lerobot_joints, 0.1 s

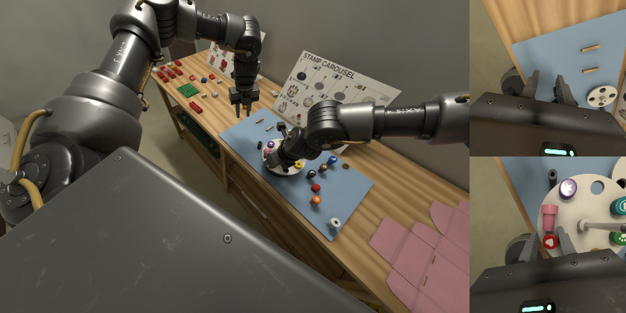R joints 102 -5 -116 105 -46 -11 -43, 457 93 89, 19 33 -93, 86 -50 0, 37. L joints 108 31 -121 88 -69 16 10, 580 296 134, 0 0 -100, 70 -71 0, 34. Torso joints 673. Camera 111 39 597, 47 30 -83, 54 -84 0
{"right_j1.pos": 102.4, "right_j2.pos": -4.5, "right_j3.pos": -115.8, "right_j4.pos": 104.7, "right_j5.pos": -46.3, "right_j6.pos": -10.9, "right_j7.pos": -42.7, "right_grip.pos": 34, "left_j1.pos": 108.3, "left_j2.pos": 31.1, "left_j3.pos": -121.4, "left_j4.pos": 88.1, "left_j5.pos": -68.5, "left_j6.pos": 16.4, "left_j7.pos": 10.5, "left_grip.pos": 31, "t1.pos": 673.3}

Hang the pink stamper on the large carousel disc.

{"right_j1.pos": 103.6, "right_j2.pos": -3.8, "right_j3.pos": -115.0, "right_j4.pos": 106.4, "right_j5.pos": -46.9, "right_j6.pos": -10.5, "right_j7.pos": -41.7, "right_grip.pos": 34, "left_j1.pos": 108.0, "left_j2.pos": 31.0, "left_j3.pos": -120.8, "left_j4.pos": 87.7, "left_j5.pos": -68.6, "left_j6.pos": 18.3, "left_j7.pos": 10.4, "left_grip.pos": 31, "t1.pos": 673.5}
